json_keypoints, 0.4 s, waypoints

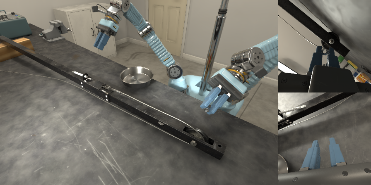R 565 -320 990, 67 -5 -74, -7 -100 0, 24. L 564 234 933, 93 -7 -36, -14 84 -53, 15. Camera 944 335 1253, -55 -58 -60, -70 71 -4
{"right": {"points": [484.8, -313.6, 1079.3, 566.4, -297.6, 989.9, 563.1, -341.7, 989.9]}, "left": {"points": [452.6, 242.0, 975.8, 561.7, 248.6, 923.3, 566.8, 219.1, 941.9]}}

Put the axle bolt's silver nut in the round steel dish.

{"right": {"points": [485.3, -313.7, 1078.9, 566.9, -297.7, 989.6, 563.6, -341.8, 989.6]}, "left": {"points": [462.4, 118.7, 1018.2, 556.8, 110.6, 943.2, 556.6, 83.3, 951.4]}}
